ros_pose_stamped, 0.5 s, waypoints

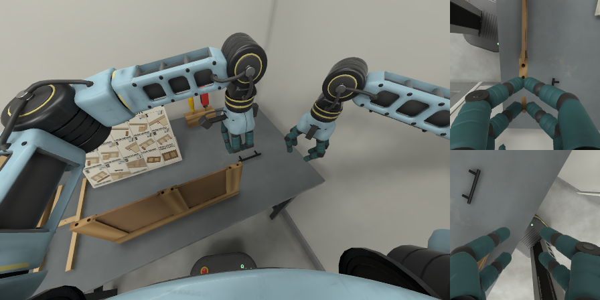R 399 -278 299, -1 0 -100, -71 -71 0, 36, tips 19 -26 131, 19 26 131, -19 26 131, -19 -26 131. L 402 -67 342, 0 0 -100, 95 31 0, 0, tips 19 5 131, 19 -8 131, -19 -11 132, -19 9 131. Base. Camera 130 -9 667, 62 -6 -78, -10 -99 0
right_pose: {position: {x: 0.3990, y: -0.2777, z: 0.2992}, orientation: {x: -0.924, y: 0.383, z: 0.005, w: 0.000}}
right_gripper: {position: 0.0356}
right_thumb: {thumb_x: 0.0187, thumb_y: -0.0256, thumb_z: 0.1308}
right_index: {index_x: 0.0186, index_y: 0.0262, index_z: 0.1315}
right_middle: {middle_x: -0.0186, middle_y: 0.0262, middle_z: 0.1310}
right_ring: {ring_x: -0.0186, ring_y: -0.0262, ring_z: 0.1312}
left_pose: {position: {x: 0.4018, y: -0.0670, z: 0.3420}, orientation: {x: -0.589, y: -0.808, z: 0.000, w: 0.003}}
left_gripper: {position: 0.0000}
left_thumb: {thumb_x: 0.0185, thumb_y: 0.0050, thumb_z: 0.1305}
left_index: {index_x: 0.0186, index_y: -0.0082, index_z: 0.1305}
left_middle: {middle_x: -0.0186, middle_y: -0.0110, middle_z: 0.1315}
left_ring: {ring_x: -0.0186, ring_y: 0.0088, ring_z: 0.1315}
base: {forward: 0.0000, left: 0.0000, turn_left: 0.000}

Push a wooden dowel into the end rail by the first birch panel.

right_pose: {position: {x: 0.3988, y: -0.2785, z: 0.2990}, orientation: {x: -0.924, y: 0.383, z: 0.005, w: 0.000}}
right_thumb: {thumb_x: 0.0187, thumb_y: -0.0254, thumb_z: 0.1311}
right_index: {index_x: 0.0186, index_y: 0.0261, index_z: 0.1315}
right_ring: {ring_x: -0.0186, ring_y: -0.0268, ring_z: 0.1311}
left_pose: {position: {x: 0.3741, y: -0.0782, z: 0.3428}, orientation: {x: -0.592, y: -0.806, z: 0.000, w: 0.003}}
left_thumb: {thumb_x: 0.0185, thumb_y: 0.0026, thumb_z: 0.1295}
left_index: {index_x: 0.0186, index_y: -0.0041, index_z: 0.1286}
left_middle: {middle_x: -0.0186, middle_y: -0.0045, middle_z: 0.1292}
left_ring: {ring_x: -0.0186, ring_y: 0.0026, ring_z: 0.1291}
base: {forward: 0.0001, left: 0.0001, turn_left: 0.000}
